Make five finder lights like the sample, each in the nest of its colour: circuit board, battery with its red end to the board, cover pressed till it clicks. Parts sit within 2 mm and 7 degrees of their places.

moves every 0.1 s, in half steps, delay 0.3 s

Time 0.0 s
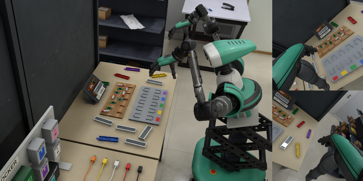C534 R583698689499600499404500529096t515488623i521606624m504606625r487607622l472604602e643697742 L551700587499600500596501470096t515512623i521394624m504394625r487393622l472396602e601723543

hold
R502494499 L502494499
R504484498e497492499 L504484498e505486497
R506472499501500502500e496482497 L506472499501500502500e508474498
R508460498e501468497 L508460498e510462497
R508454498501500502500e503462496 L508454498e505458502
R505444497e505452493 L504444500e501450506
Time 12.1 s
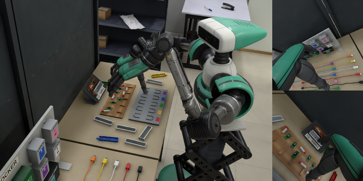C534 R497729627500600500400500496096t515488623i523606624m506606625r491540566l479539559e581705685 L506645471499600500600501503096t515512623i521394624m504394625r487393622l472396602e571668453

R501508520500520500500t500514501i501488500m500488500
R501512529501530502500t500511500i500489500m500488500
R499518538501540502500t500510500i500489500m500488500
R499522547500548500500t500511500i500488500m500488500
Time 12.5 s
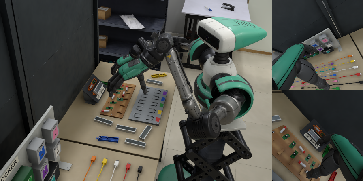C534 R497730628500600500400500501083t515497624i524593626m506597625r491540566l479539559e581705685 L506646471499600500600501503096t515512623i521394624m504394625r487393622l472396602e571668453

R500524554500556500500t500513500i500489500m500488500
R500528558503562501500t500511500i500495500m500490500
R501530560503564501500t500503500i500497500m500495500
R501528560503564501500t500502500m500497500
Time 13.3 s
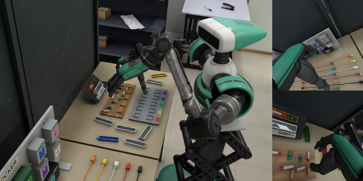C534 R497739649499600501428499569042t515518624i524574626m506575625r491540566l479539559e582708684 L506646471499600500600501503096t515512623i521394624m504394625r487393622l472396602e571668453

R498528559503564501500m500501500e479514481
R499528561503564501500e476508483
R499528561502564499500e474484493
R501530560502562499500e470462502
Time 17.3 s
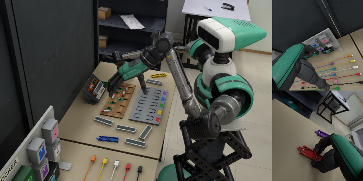C534 R495764683500600503541497591022t515527624i524563626m506564625r490541558l479540553e568708676 L506646471499600500600501503096t515512623i521394624m504394625r487393622l472396602e571668453

R515480450500454500500
R519490439499444498500r499502499l500501500
R523496433499440498500e533482526
R524498430497438499500
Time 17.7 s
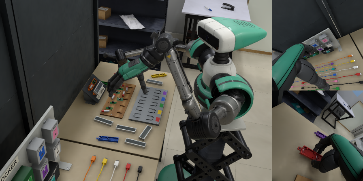C534 R497758678500600503525497597022t515527624i524563626m506564625r490542556l478541551e570706678 L506646471499600500600501503096t515512623i521394624m504394625r487393622l472396602e571668453

R524498430498436501500
R524498430498436501500
R524498430500436500500
R524498430499436498500
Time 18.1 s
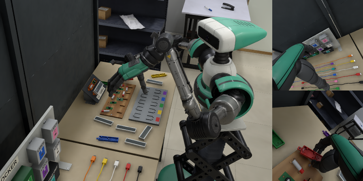C534 R501757664499600503483497598022t515527624i524563626m506564625r490543556l478542551e577703683 L506646471499600500600501503096t515512623i521394624m504394625r487393622l472396602e571668453

R524500430499436498500
R524498430497436499500
R524498430498436501500
R524498430498436501500
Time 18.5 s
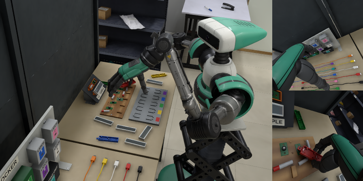C534 R505757650497600503441496581022t515527624i524563626m506564625r490543556l478542551e583701687 L506646471499600500600501503096t515512623i521394624m504394625r487393622l472396602e571668453

R524498430498436501500
R522498431499436498500
R522498431499436498500
R522498431498436501500
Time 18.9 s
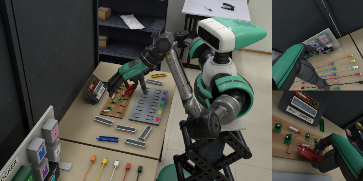C534 R510757635496600501411496546022t515527624i524563626m506564625r490543556l478542551e587698689 L506646471499600500600501503096t515512623i521394624m504394625r487393622l472396602e571668453

R522498431498436501500
R524498430497436499500
R522498431497436499500e489494496
R522498431498436501500e486502494
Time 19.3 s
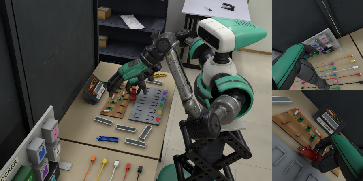C534 R514757621496600500400496502022t515527624i524563626m506564625r490543556l478542551e590697690 L506646471499600500600501503096t515512623i521394624m504394625r487393622l472396602e571668453

R521496429500436500500e479508493
R522498431499436498500
R520498432499434498500
R522498431498434501500
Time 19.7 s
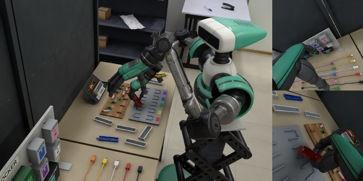C534 R520756605497600498412497453022t515527624i524563626m506564625r490543556l478542551e587698689 L506646471499600500600501503096t515512623i521394624m504394625r487393622l472396602e571668453

R522498431498436501500
R520500437500442500500
R517500445500448500500
R514504455500458500500t503512497m500496499
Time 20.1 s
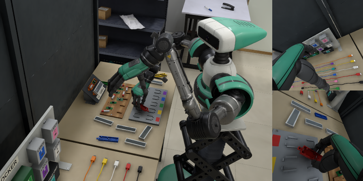C534 R524756590498600497442497419022t515527624i524563626m506564625r490543556l478542551e579701685 L506646471499600500600501503096t515512623i521394624m504394625r487393622l472396602e571668453

R512506465500466500500
R509512478500478500500
R505514488498490501500
R503510496
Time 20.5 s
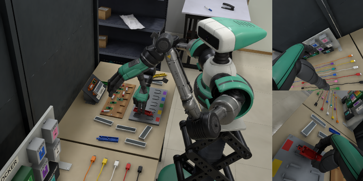C534 R526757581499600497467497405022t515527624i524563626m506564625r490543556l478542551e573704681 L506646471499600500600501503096t515512623i521394624m504394625r487393622l472396602e571668453

R500502500500500500500
hold
hold
R498502501500498500500
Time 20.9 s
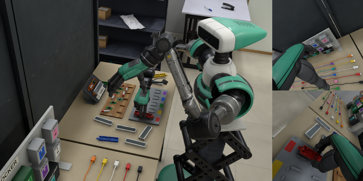C534 R527759579499600497475497403022t516527624i524564626m507564625r490543556l478542551e571706679 L506646471499600500600501503096t515512623i521394624m504394625r487393622l472396602e571668453

R499506503
R501510502500498500500
R503512501
R502512499
R500510500t501509498i499494499m500498500
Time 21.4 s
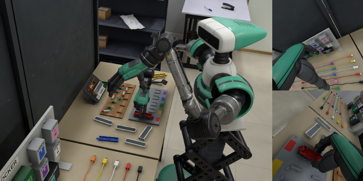C534 R527760579499600497476497403022t516527624i524564626m507564625r490543556l478542551e571707678 L506646471499600500600501503096t515512623i521394624m504394625r487393622l472396602e571668453

R500506500t500503500i500498500m500499500
Rt500499500i500501500m500501500
Rt500499500
Rt500498500i500502500m500502500
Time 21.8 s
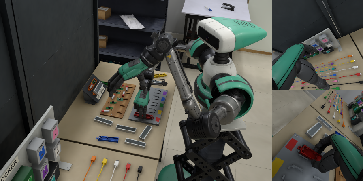C534 R527762579499600497476497403022t516527624i524564626m507564625r490543556l478542551e571707678 L506646471499600500600501503096t515512623i521394624m504394625r487393622l472396602e571668453

Rt500497500i500502500m500503500
Rt500494500i500506500m500505500r500499501l500499501
Rt500494500r500499502l500500503
Rt500494500r500498506l500499504
Ri499501499r500499504l501498506
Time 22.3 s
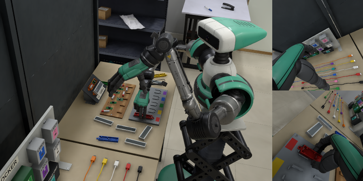C534 R527762579499600497476497403027t515525624i524567626m507567625r490543556l478542551e571707678 L506646471499600500600501503096t515512623i521394624m504394625r487393622l472396602e571668453

Rr500499506
Rr500499505l501500502
Rr500498503l501500502
Rt499499500r500500502
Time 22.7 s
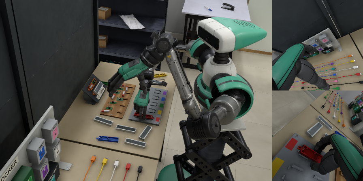C534 R527762579499600497476497403036t515520624i524571625m507571625r490541561l478540557e571707678 L506646471499600500600501503096t515512623i521394624m504394625r487393622l472396602e571668453

Rr500500501
R500498500l500499501
R500490500t499500501
R497480504500504500500
R491472513500514500500t500503500
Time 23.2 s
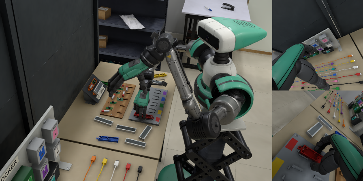C534 R527762579499600497476497403036t515520624i523571625m507571625r490540566l479540559e571707678 L506646471499600500600501503096t515512623i521394624m504394625r487393622l472396602e571668453

R484470526500526500500t501500500i500503501m500503500
R476476537500538500500
R469486546500548500500i500502500
R464494554500556500500e529478523
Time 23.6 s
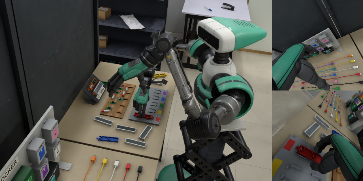C534 R526758581499600497470497405036t515521625i523571625m507571625r490540566l478539560e571706679 L506646471499600500600501503096t515512623i521394624m504394625r487393622l472396602e571668453

R461498557500562500500
R460500558500564500500
R460500558500564500500
R460500558500564500500
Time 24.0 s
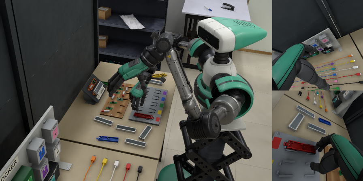C534 R520755591499600497439497421039t515520625i523573625m507574625r490540566l478539560e577702684 L506646471499600500600501503096t515512623i521394624m504394625r487393622l472396602e571668453

R460500560501564502500
R460502560501564502500
R460500558500562500500
R460500558502562499500
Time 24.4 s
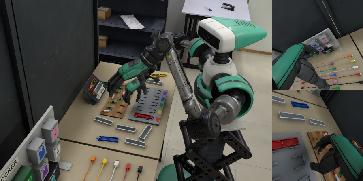C534 R511755603498600497410497456039t515520625i523574625m507574625r490540566l478539560e581700686 L506646471499600500600501503096t515512623i521394624m504394625r487393622l472396602e571668453

R460500558502564499500
R460500558502564499500e478508486
R460500558500564500500
R458498559501564502500
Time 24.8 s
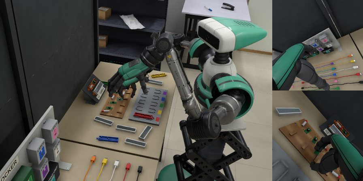C534 R503755615497600499400497499039t515520625i523574625m507574625r490540566l478539560e581702686 L506646471499600500600501503096t515512623i521394624m504394625r487393622l472396602e571668453

R460500558502564499500
R460500558502562499500
R458500559502562499500
R458500559502562499500
